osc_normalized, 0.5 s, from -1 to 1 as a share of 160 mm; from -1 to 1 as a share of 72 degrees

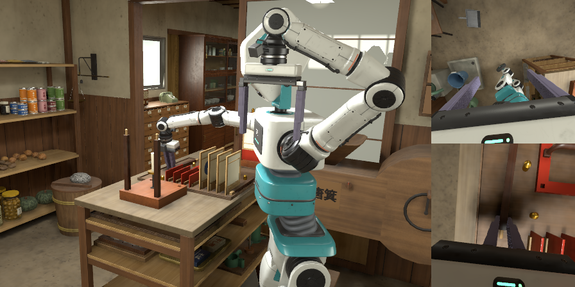R 503 -628 24, -14 -22 -97, -84 55 0, 19. L 179 400 431, 0 0 -100, 87 -50 0, 128. Base. Camera 345 1310 604, -4 -97 -22, -100 3 3

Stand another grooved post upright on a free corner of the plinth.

[0.012, 0.039, 0.288, 0.030, -0.015, 0.001, 1.00, 0.000, 0.000, 0.000, 0.000, 0.000, 0.000, -1.00, 0.000, 0.000, 0.000]
